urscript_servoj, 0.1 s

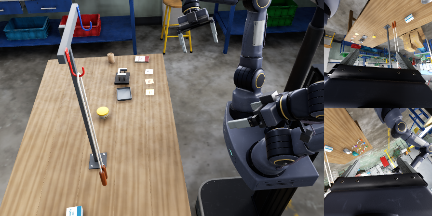R joints -35 0 -24 81 32 101 127, 327 -109 1374, -15 77 -62, -91 13 38, 110. L joints -8 -34 -8 95 10 86 124, 266 266 1373, 53 -51 -68, 75 65 10, 110. Torso joints 579. Base. Camera 543 823 1953, -6 -72 -69, -100 8 0
servoj([-0.6183, -0.0080, -0.4271, 1.4214, 0.5629, 1.7566, 2.2090]) # right
rq_move(0) # right
servoj([-0.1433, -0.5898, -0.1447, 1.6495, 0.1719, 1.5032, 2.1681]) # left
rq_move(0) # left
set_torso([0.579])
set_base([0.000, 0.000, 0.0000])

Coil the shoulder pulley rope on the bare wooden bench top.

servoj([-0.6187, -0.0045, -0.4272, 1.4203, 0.5615, 1.7539, 2.1985]) # right
servoj([-0.1457, -0.5860, -0.1449, 1.6460, 0.1710, 1.5016, 2.1627]) # left
set_base([0.000, 0.000, 0.0002])
